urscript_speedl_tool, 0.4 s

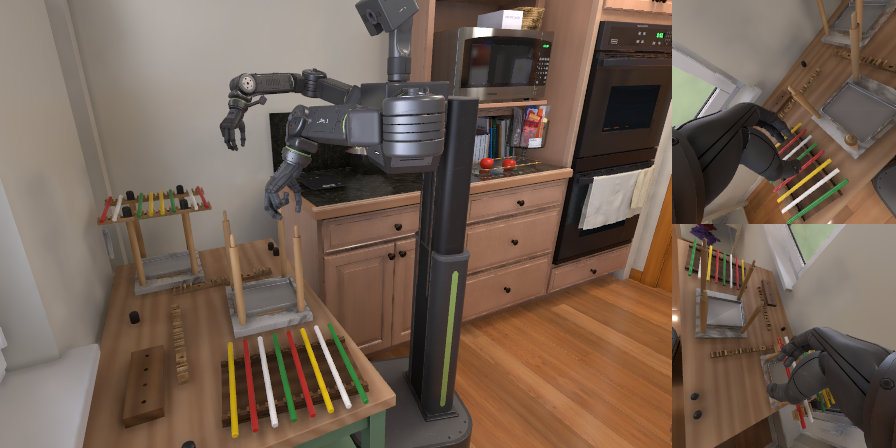R -331 187 1282, 6 99 13, -41 14 -90, 32, tips 13 17 104, 20 62 105, 5 62 105, -9 34 55, -18 33 50. L -116 274 830, 23 97 4, 94 -23 23, 32, tips 13 -17 104, 20 -62 105, 6 -61 105, -8 -34 55, -18 -33 50. Base. Camera 614, -1 35 94, 100 2 0

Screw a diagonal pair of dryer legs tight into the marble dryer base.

speedl(in_tool([0.042, 0.119, 0.031, 0.12, -0.22, -1.25]), a=5) # right
rq_move(154) # right
set_thumb([0.000, 0.000, 0.000]) # right
set_index([0.000, 0.000, 0.000]) # right
set_middle([0.000, 0.000, 0.000]) # right
set_ring([0.000, 0.000, 0.000]) # right
set_little([0.000, 0.000, 0.000]) # right
speedl(in_tool([0.116, 0.035, 0.065, -0.21, 0.38, -1.17]), a=5) # left
rq_move(152) # left
set_thumb([0.000, 0.000, 0.000]) # left
set_index([0.000, 0.000, 0.000]) # left
set_middle([0.000, 0.000, 0.000]) # left
set_ring([0.000, 0.000, 0.000]) # left
set_little([0.000, 0.000, 0.000]) # left
set_base([0.000, 0.000, 0.000])
